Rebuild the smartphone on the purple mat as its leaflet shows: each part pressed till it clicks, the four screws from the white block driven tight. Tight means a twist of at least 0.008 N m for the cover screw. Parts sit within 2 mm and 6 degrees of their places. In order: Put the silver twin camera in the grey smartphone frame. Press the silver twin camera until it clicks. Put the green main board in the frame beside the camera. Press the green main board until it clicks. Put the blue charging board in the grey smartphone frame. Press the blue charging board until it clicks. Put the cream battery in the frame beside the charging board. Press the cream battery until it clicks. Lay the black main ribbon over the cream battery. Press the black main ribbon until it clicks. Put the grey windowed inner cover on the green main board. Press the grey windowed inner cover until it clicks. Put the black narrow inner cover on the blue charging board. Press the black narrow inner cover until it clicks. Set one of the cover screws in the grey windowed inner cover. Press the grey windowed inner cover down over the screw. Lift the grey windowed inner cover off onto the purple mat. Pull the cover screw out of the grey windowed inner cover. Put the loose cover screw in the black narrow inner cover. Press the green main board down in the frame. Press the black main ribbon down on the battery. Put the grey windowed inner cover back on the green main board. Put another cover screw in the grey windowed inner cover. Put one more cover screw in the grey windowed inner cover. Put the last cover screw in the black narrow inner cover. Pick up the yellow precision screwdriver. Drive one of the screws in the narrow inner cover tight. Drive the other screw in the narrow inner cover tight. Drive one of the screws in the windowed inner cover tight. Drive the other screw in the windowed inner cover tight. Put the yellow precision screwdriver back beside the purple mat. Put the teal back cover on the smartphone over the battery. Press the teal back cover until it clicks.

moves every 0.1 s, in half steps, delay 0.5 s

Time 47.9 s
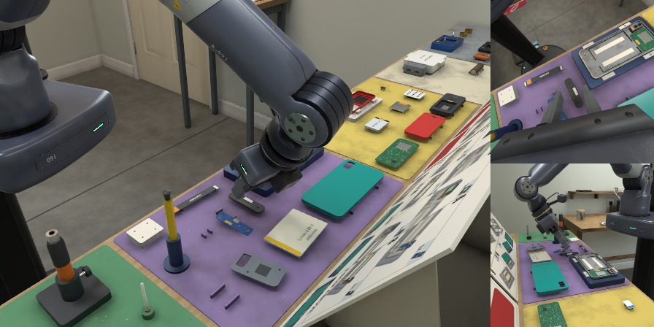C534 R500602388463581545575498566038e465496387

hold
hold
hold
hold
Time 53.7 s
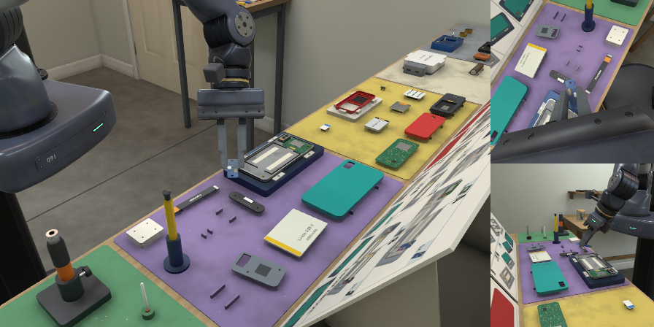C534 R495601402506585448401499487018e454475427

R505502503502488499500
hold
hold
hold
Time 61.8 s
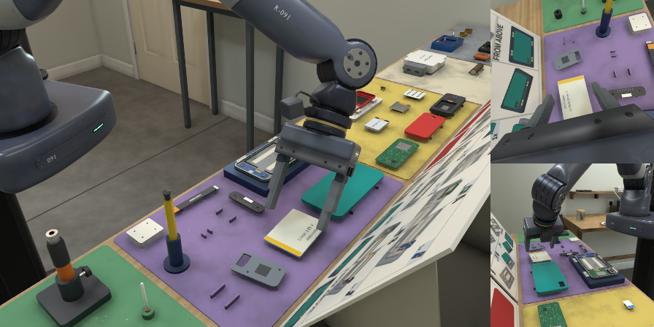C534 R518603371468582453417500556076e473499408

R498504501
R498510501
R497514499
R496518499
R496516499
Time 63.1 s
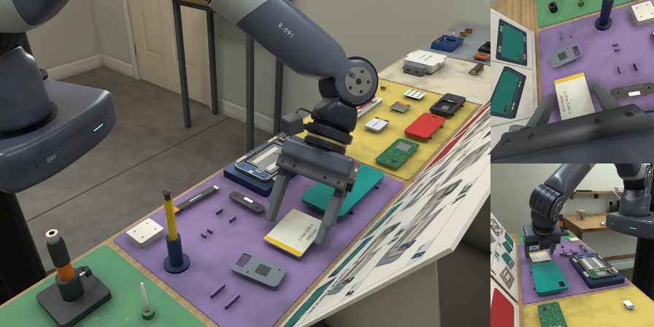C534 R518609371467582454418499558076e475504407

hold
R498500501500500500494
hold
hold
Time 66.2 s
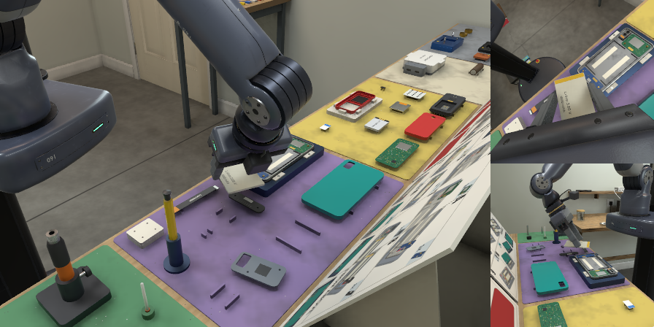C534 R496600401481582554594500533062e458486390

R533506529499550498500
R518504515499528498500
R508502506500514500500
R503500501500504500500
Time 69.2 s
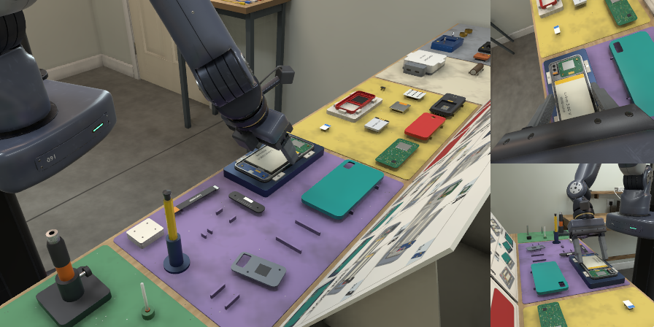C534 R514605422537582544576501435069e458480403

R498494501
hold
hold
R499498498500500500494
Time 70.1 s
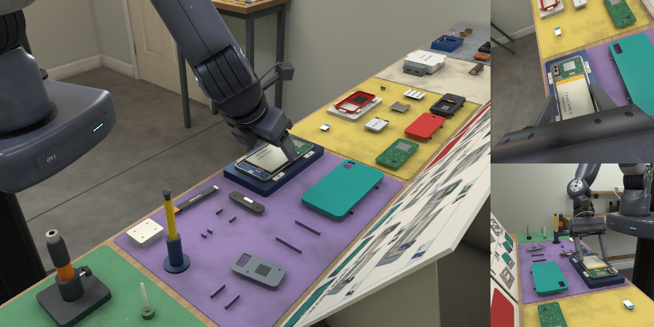C534 R514604422537582544576501435069e457479404

R497500499
R498498501500500500494
hold
R499498498499500498496
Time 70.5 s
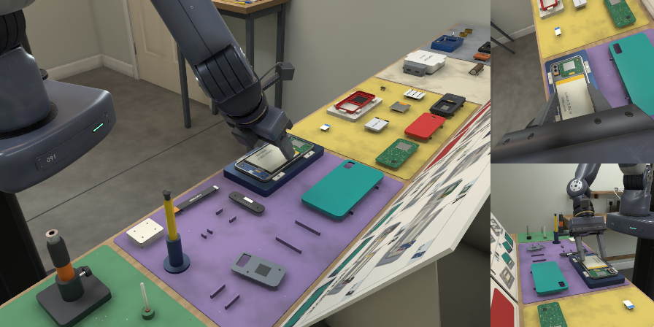C534 R514604422536582544576501435057e457479404

hold
R497500499
hold
R497504499
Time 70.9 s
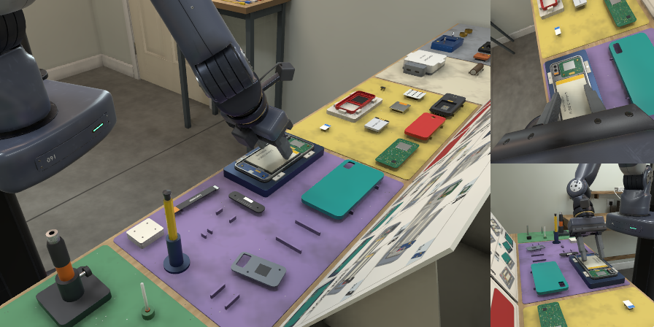C534 R514604422536582544576501435045e457479404

R497504499
R497504499
R497504499
hold
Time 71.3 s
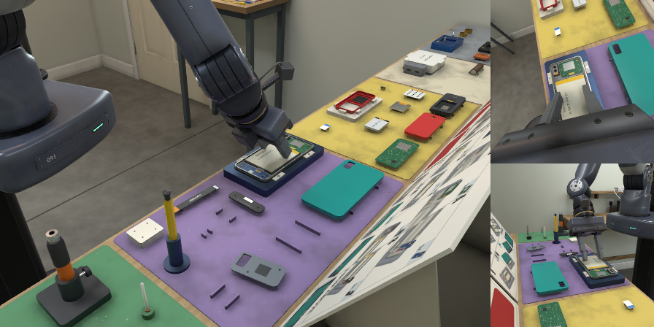C534 R514604422537582544576500435041e457479404

hold
hold
R498502501
hold
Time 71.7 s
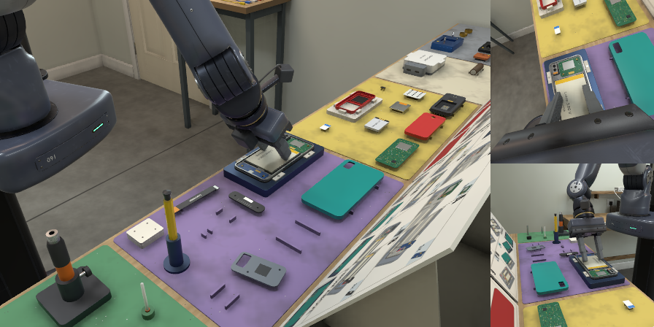C534 R514605421537582544576500435041e458480403

hold
R498498501
R497492499
R492488496
R484488490500500500497
R467488475500502500500
R449488460499504503500
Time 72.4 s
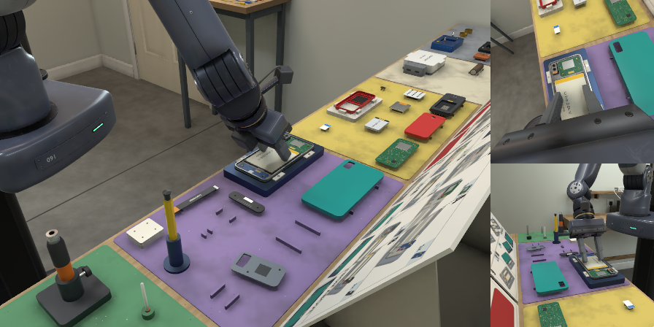C534 R514605421537582544576500435041e458480403

R430492447
R421496440498502501500
R415500435498504501500
R414504438497506503500
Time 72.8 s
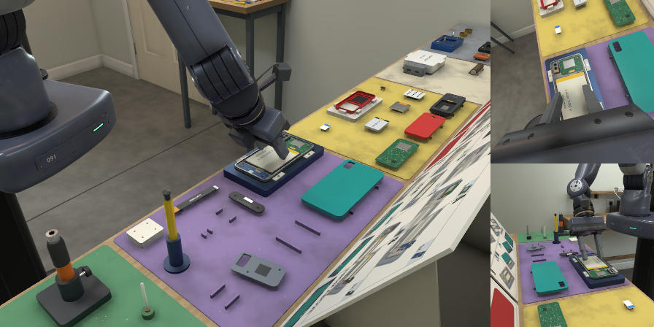C534 R513603421537582544576500435041e456478403

R424508443
R435510450498502501500
R455510466498502501500
R473506482499502503500
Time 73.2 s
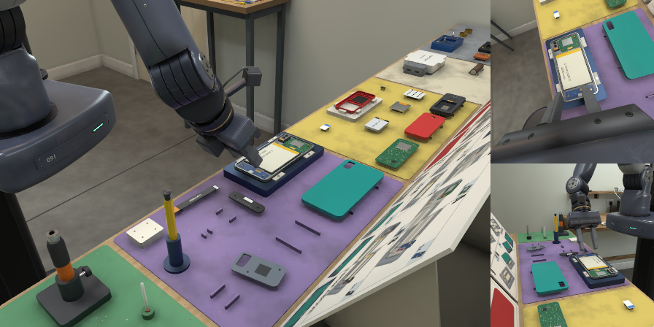C534 R499602409537583542575500433038e449474396

R489504493
hold
hold
R498498501
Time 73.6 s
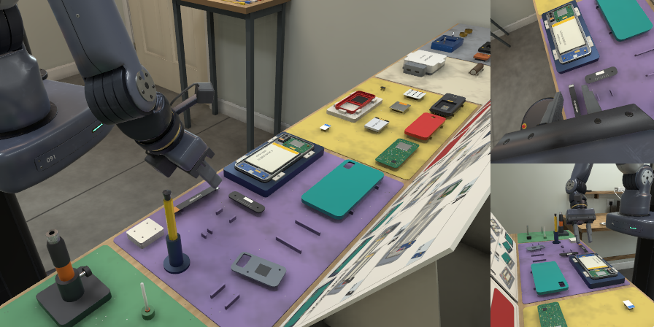C534 R482603397538584540573500431038e441473386

hold
hold
hold
R500504500500500500496
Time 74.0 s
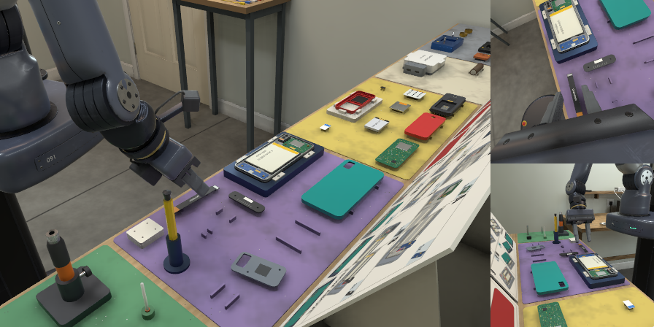C534 R479604394537584539572500430038e440473383

R500510500
R500516500500500500496
R498518501
R498518501500500500495
R498514501
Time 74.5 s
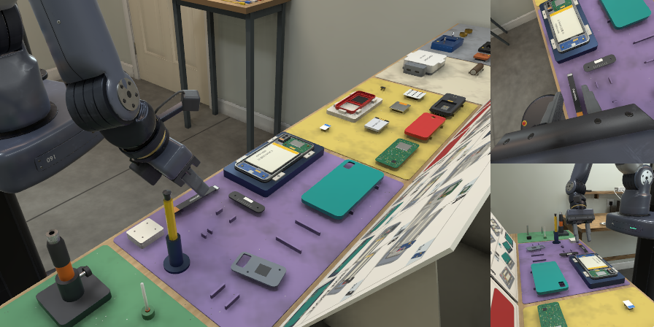C534 R479604394537584539572500430037e440473383

R500510500
R500504500
hold
R498500501
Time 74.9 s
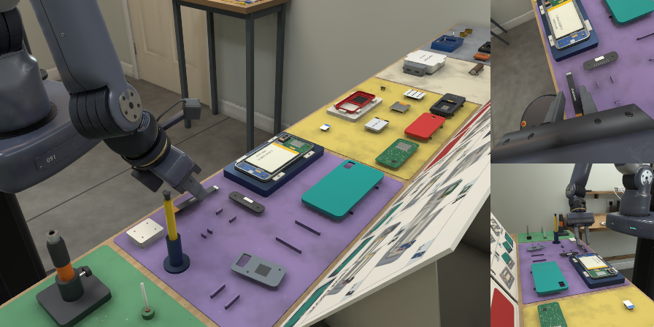C534 R479608394537584539572500431026e442475382

R497500499499500498496
hold
R500500500500500500496
hold
R498498501500500500496
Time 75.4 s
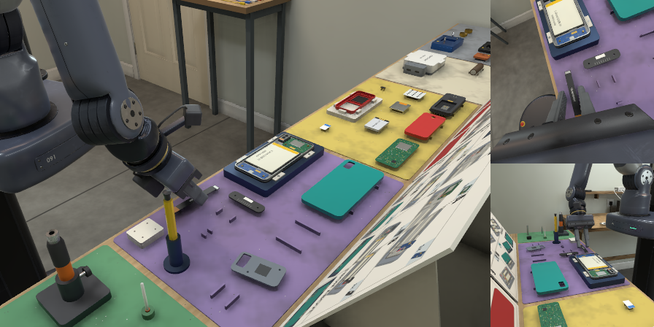C534 R479610394537584539572500431025e444477380

hold
R498498501500500500496
R500500500
R500500500500500500497
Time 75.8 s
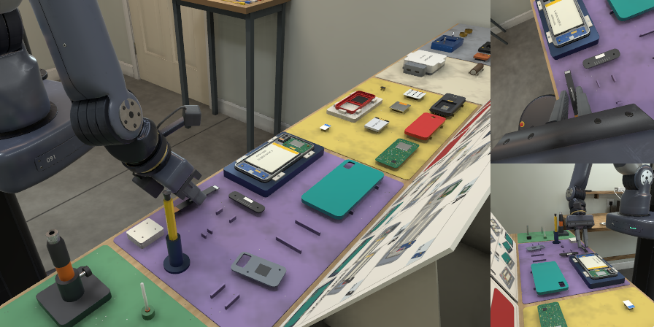C534 R479610394538584539572500431018e444478380

R500500500500500500497
R500500500500500500497
R500500500500500500497
R498500501500500500497
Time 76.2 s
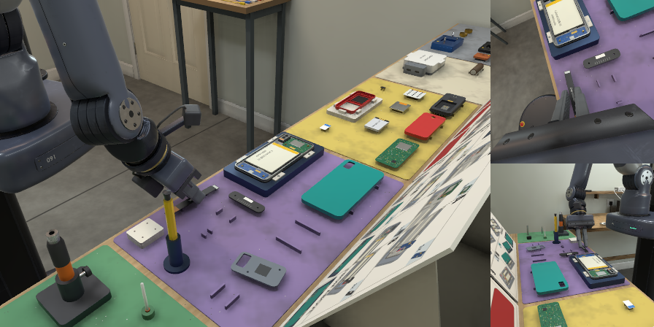C534 R479610394537584539572500431013e444477380

R498500501500500500497
R498500501500500500497
R498500501500500500497
R498500501500500500497
R498500501500500500497
R498500501500500500497
R498496501500500500497
R498494501500500500497
R500490500500500500497
R500486500500500500497
R500482500500500500497
R498480501500498500497
R498472501500496500497
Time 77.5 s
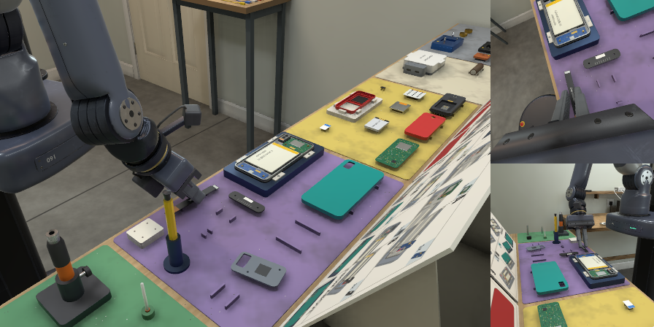C534 R479610394537584539572500431013e444477381

R499464504500492500497
R503462514500474500497
R504470524500454500505
R506482532500436500500
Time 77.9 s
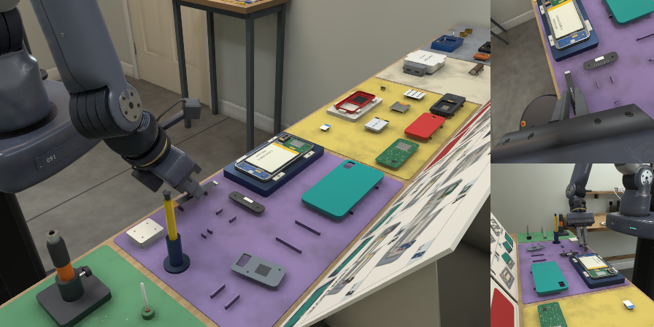C534 R479607394537584539572500431013e442475382

R510488537502422499500
R515492539502416499500
R516494537500416500500
R520496535500416500500
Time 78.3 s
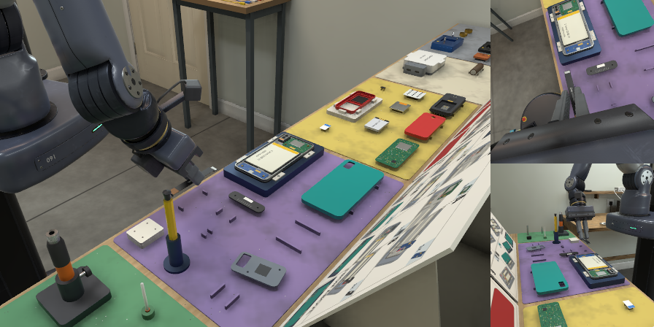C534 R479600396533584542579500438013e438470386

R524498534500414500500
R528500533500414500500
R531500530500414500500
R533500525500416500500
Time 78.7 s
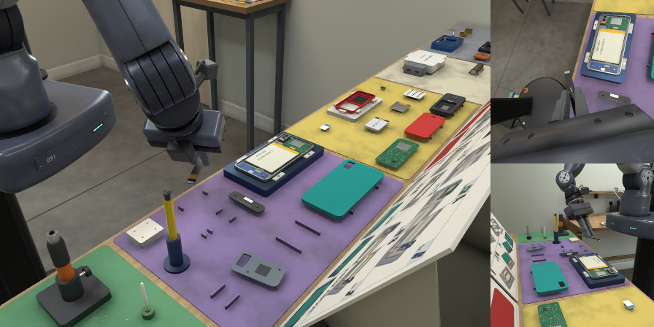C534 R482597403506584554599500490012e444472391

R535502522500416500500
R535504518500416500500
R539506515500414500500
R540508512500416500500
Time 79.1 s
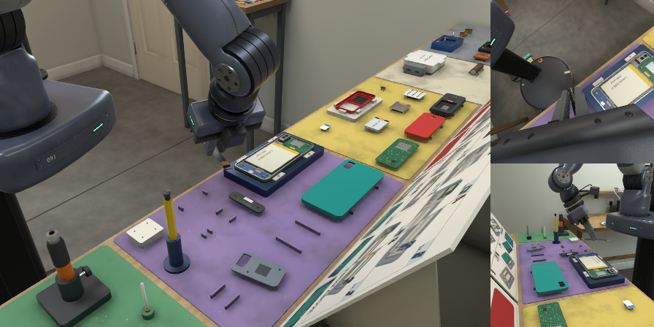C534 R487596411472584546585500553012e455479399

R540510508500416500500
R541510503500416500500
R540510499500418500500
R537510498499420498500
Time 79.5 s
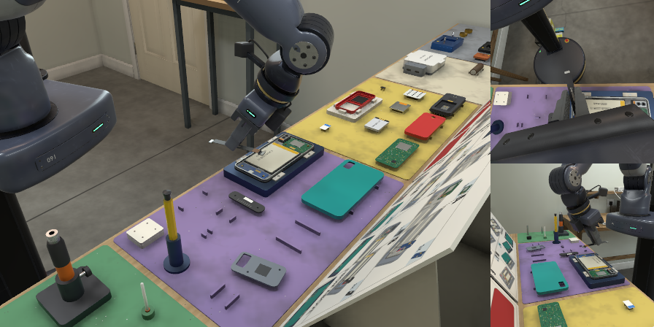C534 R495597416450584519535500594012e466487411

R532510496499432498500
R523510494500452500500
R513508494500470500500
R505502496499486498500
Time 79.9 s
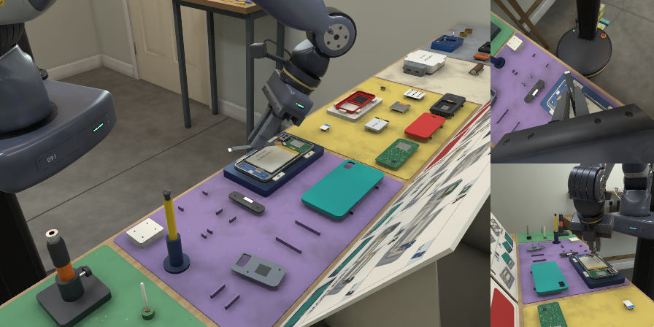C534 R505599418448584485471499596012e471495423

hold
hold
hold
hold
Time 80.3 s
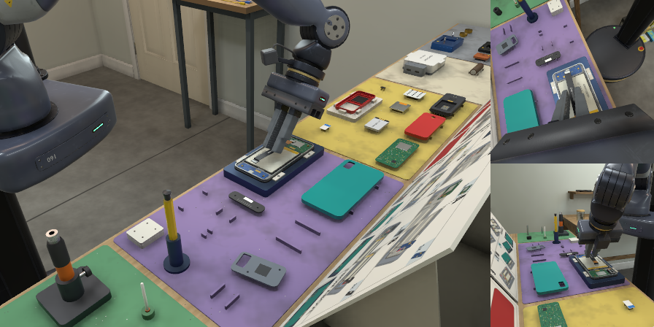C534 R512602417462584461428499569012e472497430

hold
hold
hold
R496498499
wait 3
R497502499
R497504499
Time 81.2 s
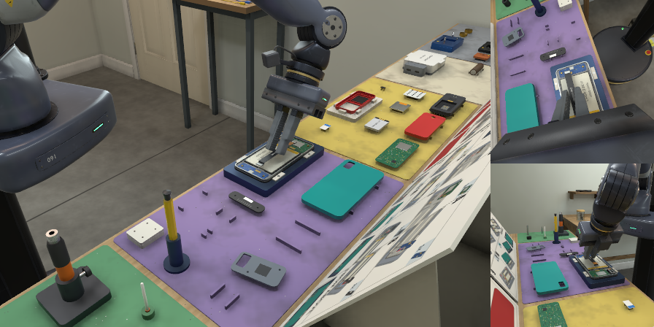C534 R513602417465584459424500565012e471496431

R496506499
R496506499
R496506499
R497506499
hold
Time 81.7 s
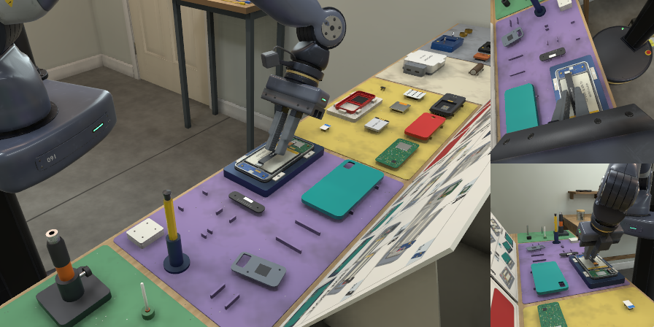C534 R513603417465584459424500565012e471496431

R497500499
hold
hold
R497500499502502499515
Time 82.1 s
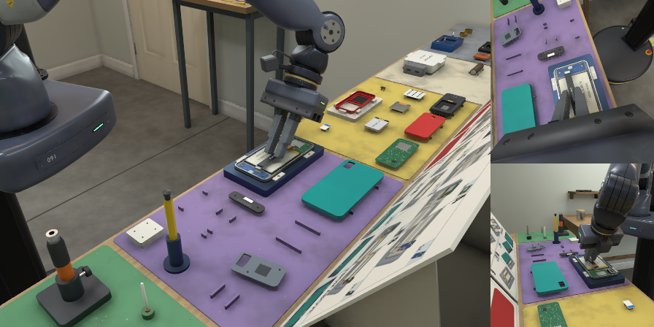C534 R512605417465584459424500565012e472497431

R497500499502502499506
R497498499500500500500
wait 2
R497494499
R497492499
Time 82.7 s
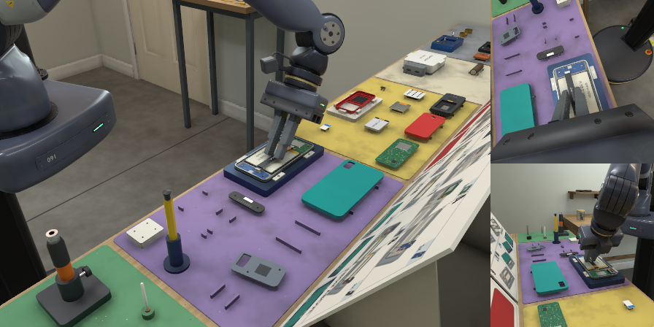C534 R512605417465584459424500565013e472498431

R497492499
R497494499
hold
R497496499500500500496
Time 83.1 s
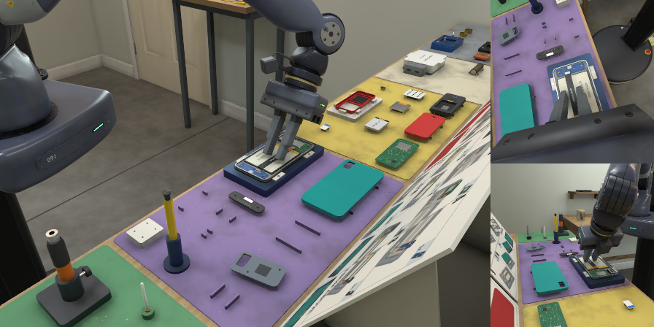C534 R512605417465584459424500565018e472498431

hold
R499498498500500500496
hold
R497500499500500500497
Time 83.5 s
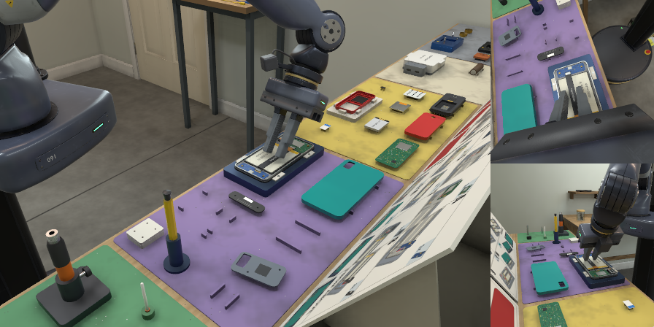C534 R512604417465584459424500565018e472497431

hold
hold
hold
R497500499
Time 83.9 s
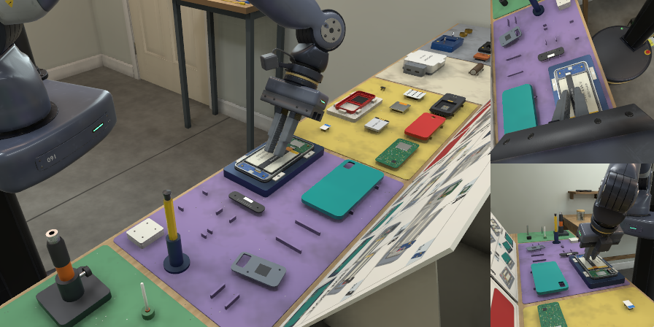C534 R512604417464584459424500565011e472497431

R497502499
R497504499500500500503
R497504499500500500503
R497502499499500498497
R497502499
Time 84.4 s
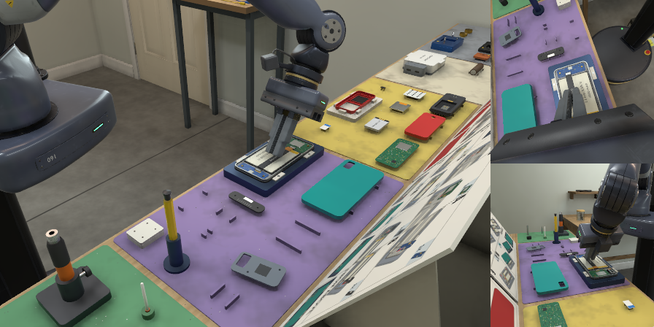C534 R512604417464584459424500565006e472497431

hold
R499500498502500499505
hold
R497500499500500500500
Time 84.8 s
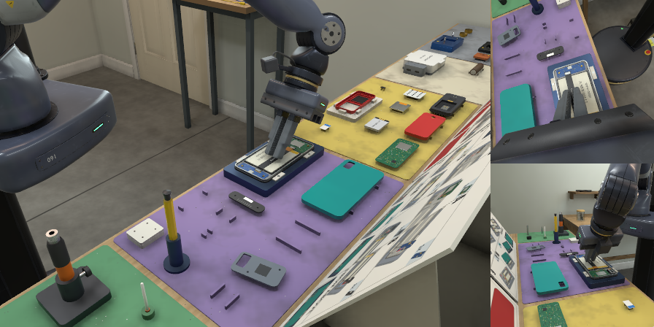C534 R512605417464584459424500565009e472498431

hold
hold
hold
R497496499
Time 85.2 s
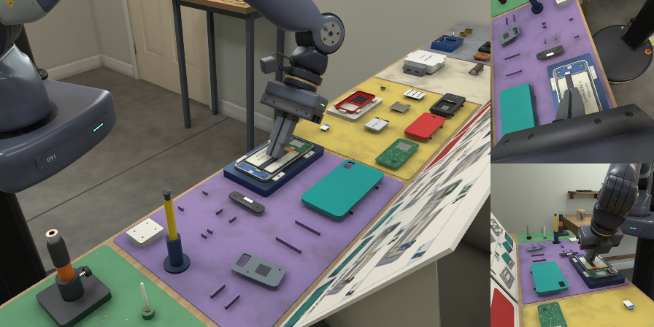C534 R512605417465584459424500565003e472497431

R497490497
R498488494500506500500
R496488489500516500540
R494488475500534500540
R493488460500554500540
R493492447500570500540
R491496440500580500540
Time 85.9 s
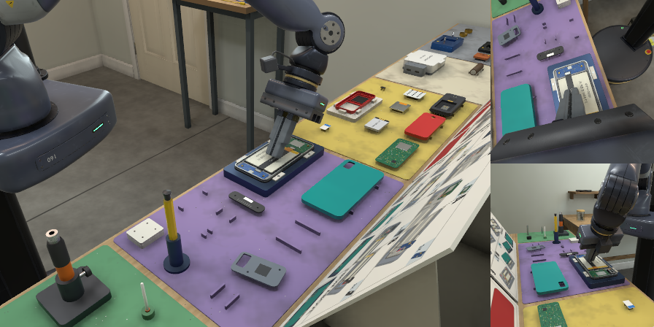C534 R512604417465584459424500565003e472497431

R489498436501584502540
R489496436501586502540
R489498436500586500532
R489498436500584500500
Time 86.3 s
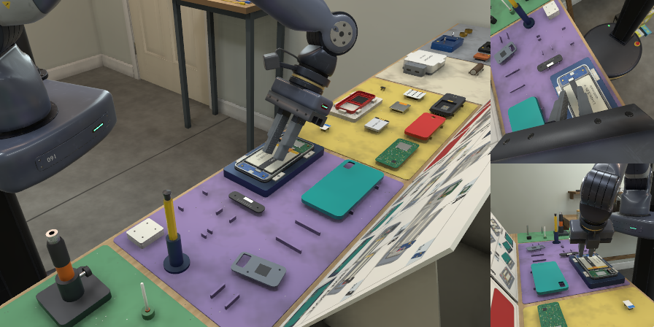C534 R512602412455584469443500582025e473498425

R491498434500586500500
R491500434500586500500
R489500436502584499500
R489500436502582499500
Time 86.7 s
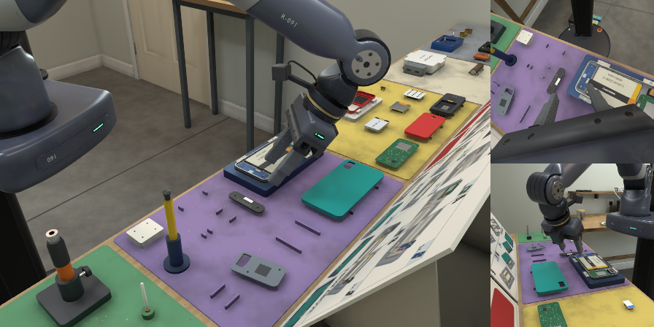C534 R510601399445583502503500600061e475503407

R491500435500584500500
R492500437500584500500
R490502438500584500500
R491502440500584500500
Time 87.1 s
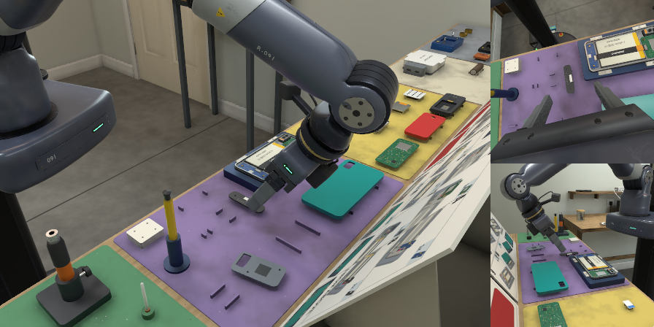C534 R509601384457583535564500577084e470503388

R493504446502578499500
R493504452499566498500
R496506468499546498500
R496504482500526500500
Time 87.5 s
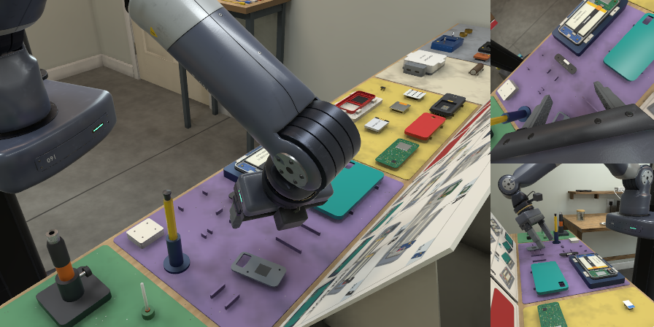C534 R507602370487583555597500523084e460500374

R497502492500510500500
hold
hold
hold
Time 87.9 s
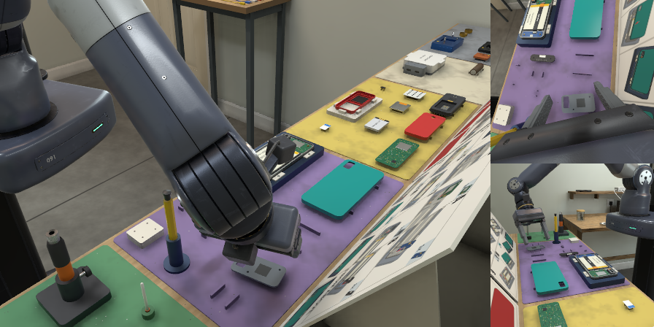C534 R506603358520582553593500464084e450494366

hold
hold
R499498503
R499498504
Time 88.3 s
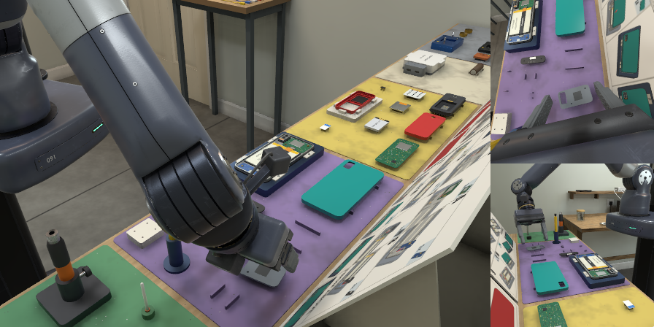C534 R506604355527582550588500453084e448494365

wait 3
R499504503
R499510503
R499516503
R501518502
R501516502
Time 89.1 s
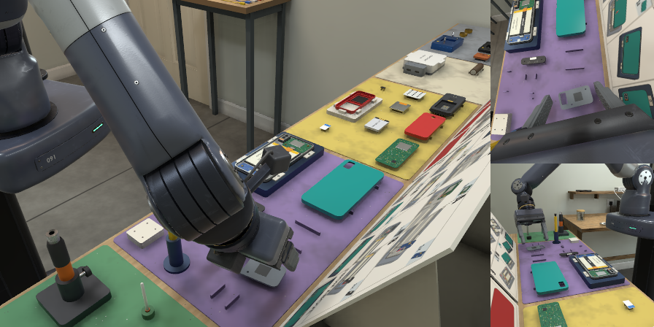C534 R506603355526582550589500454084e448493366

R499512503
R499508503
R498504501
hold
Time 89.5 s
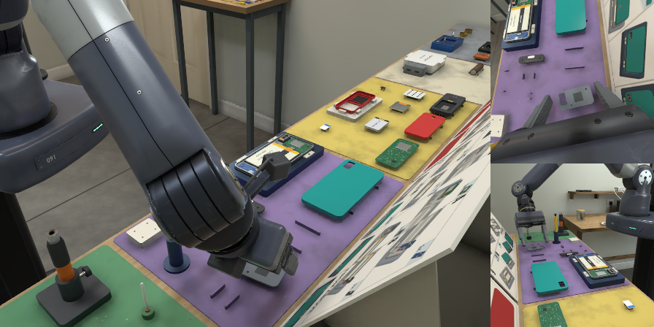C534 R506606356526582551589500454084e449495365

hold
R498498501500500500496
hold
R498500501500500500496
